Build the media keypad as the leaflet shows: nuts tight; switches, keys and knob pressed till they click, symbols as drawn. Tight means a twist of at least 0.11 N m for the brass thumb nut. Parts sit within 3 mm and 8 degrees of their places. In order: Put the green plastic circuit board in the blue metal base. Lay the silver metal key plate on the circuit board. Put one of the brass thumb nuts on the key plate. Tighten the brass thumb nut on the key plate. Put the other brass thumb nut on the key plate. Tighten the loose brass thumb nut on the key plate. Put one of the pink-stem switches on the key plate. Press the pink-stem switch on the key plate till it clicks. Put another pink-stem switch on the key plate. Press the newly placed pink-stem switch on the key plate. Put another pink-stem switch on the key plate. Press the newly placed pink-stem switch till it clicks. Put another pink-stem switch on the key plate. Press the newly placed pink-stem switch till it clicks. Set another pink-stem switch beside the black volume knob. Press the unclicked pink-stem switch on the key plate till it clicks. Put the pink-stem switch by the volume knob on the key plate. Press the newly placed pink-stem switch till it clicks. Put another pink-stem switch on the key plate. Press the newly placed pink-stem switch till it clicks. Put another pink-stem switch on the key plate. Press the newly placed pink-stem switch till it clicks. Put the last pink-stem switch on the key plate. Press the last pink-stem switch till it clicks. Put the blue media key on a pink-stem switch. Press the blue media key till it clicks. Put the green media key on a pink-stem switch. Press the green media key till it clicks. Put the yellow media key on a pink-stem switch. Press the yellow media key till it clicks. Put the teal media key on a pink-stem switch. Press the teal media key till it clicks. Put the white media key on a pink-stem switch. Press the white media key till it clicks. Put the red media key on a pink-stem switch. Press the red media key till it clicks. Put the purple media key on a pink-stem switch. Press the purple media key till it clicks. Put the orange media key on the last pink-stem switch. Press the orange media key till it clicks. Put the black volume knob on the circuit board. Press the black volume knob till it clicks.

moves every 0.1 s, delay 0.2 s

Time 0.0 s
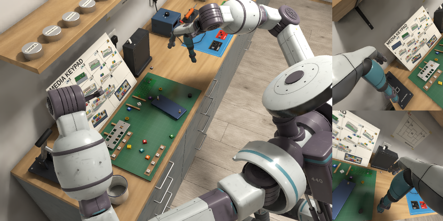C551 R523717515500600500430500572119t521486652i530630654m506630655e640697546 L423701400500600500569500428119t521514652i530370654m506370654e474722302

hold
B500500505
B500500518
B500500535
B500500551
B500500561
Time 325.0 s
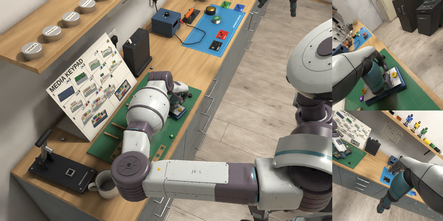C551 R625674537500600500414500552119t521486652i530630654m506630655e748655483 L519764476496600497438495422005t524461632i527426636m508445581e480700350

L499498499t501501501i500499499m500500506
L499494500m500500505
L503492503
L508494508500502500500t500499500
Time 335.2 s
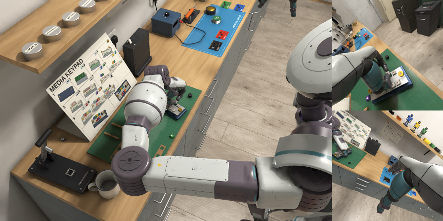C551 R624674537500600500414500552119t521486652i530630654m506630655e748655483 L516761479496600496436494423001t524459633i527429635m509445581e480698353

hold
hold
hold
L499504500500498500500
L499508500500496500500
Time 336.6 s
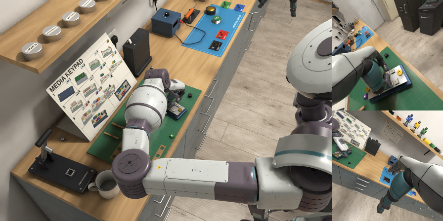C551 R625674537500600500414500552119t521486652i530630654m506630655e748655483 L516764479497600497439495421001t524459633i527429635m509445581e480700352

hold
Lt500502500i500498500
Lt500504500i499494500m500501505
Lt500505500i499492500m500500507
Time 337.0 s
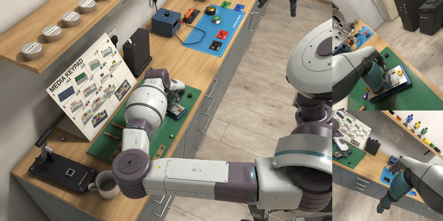C551 R625674537500600500414500552119t521486652i530630654m506630655e748655483 L516764479497600497439495421002t524459633i527428635m509445581e480700352

Lt500503500i499494500m500500508
Lt500501500m500500506
Lm500500504
L501497501m500500503
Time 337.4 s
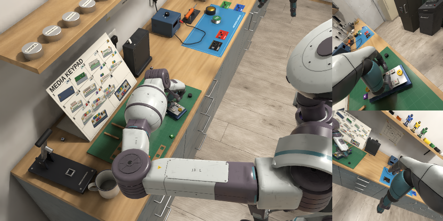C551 R625674537500600500414500552119t521486652i530630654m506630655e748655483 L516764479497600497439495421010t524464633i526421636m509446588e480700352

L502492502e499492503
L505493505500501500500
L508500508500503500500
L508508508
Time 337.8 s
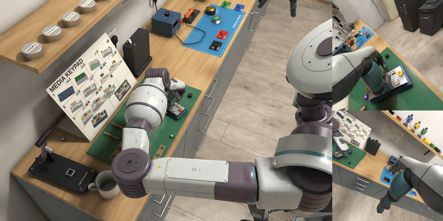C551 R624674537500600500414500552119t521486652i530630654m506630655e748655483 L516763480497600497439495421010t524464633i526420636m509446592e480699352

L503512504
hold
L500503500
L500497501
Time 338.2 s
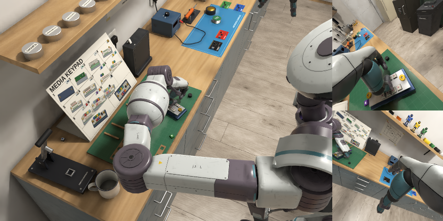C551 R625674537500600500414500551119t521486652i530630654m506630655e748655484 L519763482496600497437495422010t524464632i526420636m509446593e481699356

L500493501t501500503
L500492500
L500494499t500499500
L500500499t500500499
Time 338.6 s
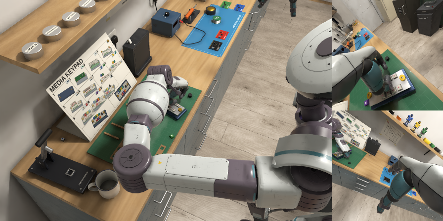C551 R624674537500600500414500552119t521486652i530630654m506630655e748655483 L519762483496600496437495422010t524464633i526420636m509446593e481699356

L500506500
L500510501e501502502
L500511501e501502502
L500511500
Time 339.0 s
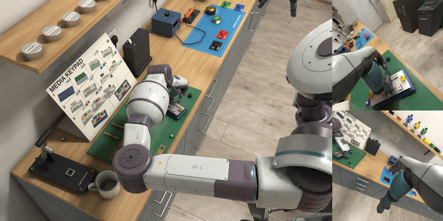C551 R625674537500600500414500552119t521486652i530630654m506630655e748655483 L519762482496600497437495422010t524463633i526420636m509446593e481699356

L500515500
L500515500
L500514501t500500503
Lt500501504
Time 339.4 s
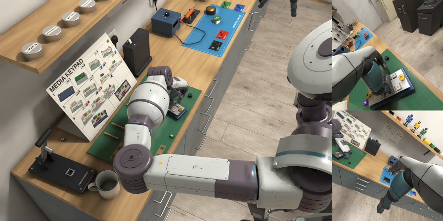C551 R625674536500600500414500551119t521486652i530630654m506630655e748654484 L518764482496600497437495422009t524463630i526420636m509446593e481699356

L500513501500501499500t500502505
Lt500502506
Lt500503507
hold
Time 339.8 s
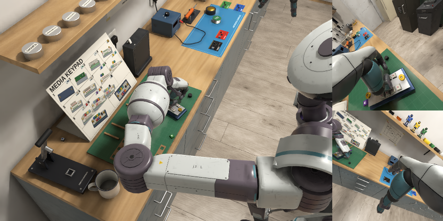C551 R625674536500600500414500552119t521486652i530630654m506630655e748655483 L519764482496600496437494423008t524461629i526420636m509446593e481699357

L500510500t500504508
L500504500t500505508
L499497500t500506508
L498488500
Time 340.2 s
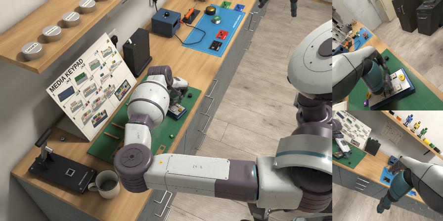C551 R625674536500600500414500552119t521486652i530630654m506630655e748655483 L519764482496600496437494423007t524461631i526420636m509446593e481699357

L495483492501499500500t500506504e497490491
L492484480500498500500t500500498e495488479
L488490466500497500500t500497495e494491465
L483496456500496500500e494494452
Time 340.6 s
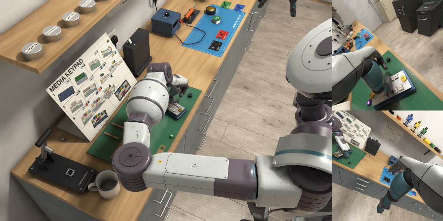C551 R624674537500600500414500552119t521486652i530630654m506630655e748655483 L518759482496600496437494423013t524466639i526420636m509446593e480697355

L480499451499495500500t500498497e497498448
L479501450499495500500e499497447
L479500450499496500500e502497447
L480501449498496500500e504497448
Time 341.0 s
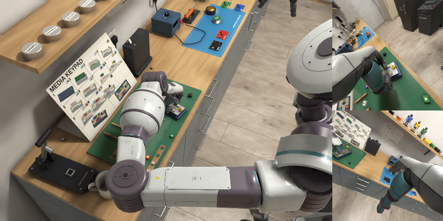C551 R625674537500600500414500551119t521486652i530630654m506630655e748655483 L511756464496600496442494419010t524463634i526420636m509446593e478694336

L480500450499495500500e507496448
L481501450499495500500e509496449
L480499450498496500500e512497449
L480500450498496500500e514496452
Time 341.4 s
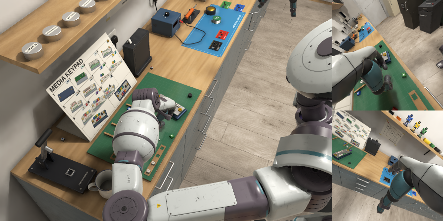C551 R625674537500600500414500551119t521486652i530630654m506630655e748655483 L503757442495600495448493415010t524463633i526420636m509446593e480693313

L480500450499495500500e516494453
L480501450498495500500e518496453
L482506455498496500500e517499462
L485516465499497500500e515503470
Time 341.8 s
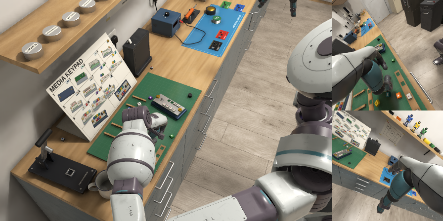C551 R625674537500600500414500552119t521486652i530630654m506630655e748655483 L494756420495600493454492412010t524463633i526420636m509446593e486691291

L491523478e510507482
L495520491e504506494
L499514498499500500500
hold
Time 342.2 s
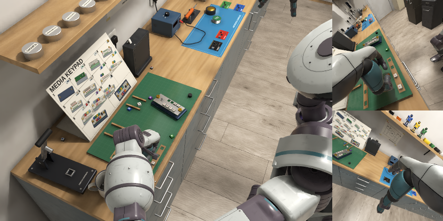C551 R625674536500600500414500551119t521486652i530630654m506630655e748655483 L488762405496600493458491410010t524463633i526420636m509446593e493692277

hold
L500500500
hold
hold
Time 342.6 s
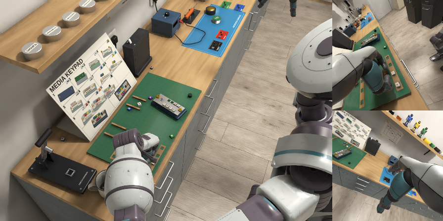C551 R625674537500600500414500552119t521486652i530630654m506630655e748655483 L488765404496600492458491410010t524463633i526420636m509446593e493693277

hold
hold
hold
L505505498500501500500
L509510496500503500500
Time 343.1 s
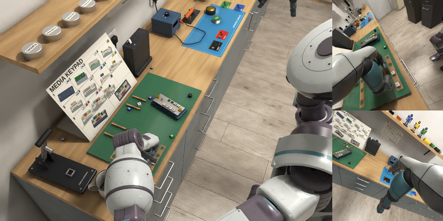C551 R625674537500600500414500552119t521486652i530630654m506630655e748655483 L488765404496600492458491410010t524463633i526420636m509446593e493693277

L508513495500503500500
L504512497
L502508499500501500500
hold
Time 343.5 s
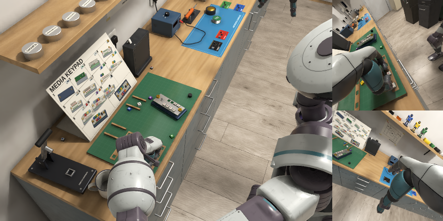C551 R625674537500600500414500552119t521486652i530630654m506630655e748655483 L490770403495600492455491411010t524463633i526420636m509446593e494694276

hold
Li500502500
Lt500497500i500505500
Li501505500
Lt500496500i501505500
